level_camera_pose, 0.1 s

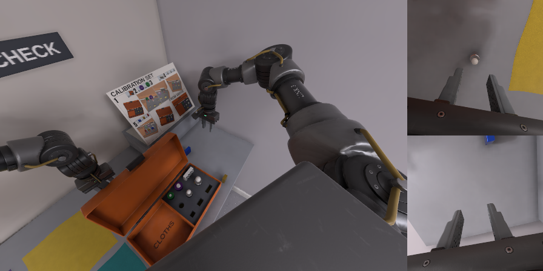R 23 544 549, 0 100 0, -80 0 60, 40. L -415 593 230, 0 100 0, -70 0 -71, 40. Base. Head -30 48. Camera 706, 0 74 67, 100 0 0
R506636387500600500420500560040 L396648308500600500430500429040 B500500500 E500500

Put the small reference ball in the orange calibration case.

L397651307500600500431500428040
